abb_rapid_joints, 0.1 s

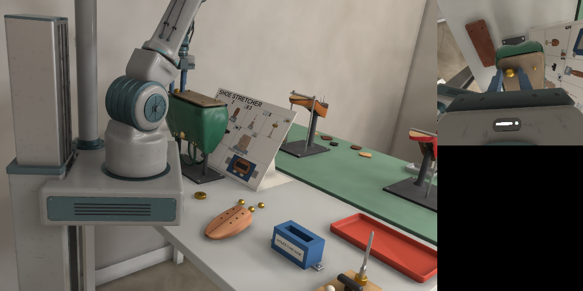R joints -44 32 45 98 -26 60 163, 173 497 286, 1 0 -100, 91 43 1, 33. Torso joints 555. Base. Camera 104 -886 555, 16 93 -32, 99 -14 9
MoveAbsJ [-44.4,32.1,45.3,98.5,-26.2,60.3,163.4], vmax, fine, tool0;
g_MoveTo 32.7;
Set_torso [555.0];
Set_base [0.0,0.0,0.0];

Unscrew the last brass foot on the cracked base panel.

MoveAbsJ [-41.2,33.9,50.3,98.5,-29.6,61.4,141.1], vmax, fine, tool0;
g_MoveTo 0.0;
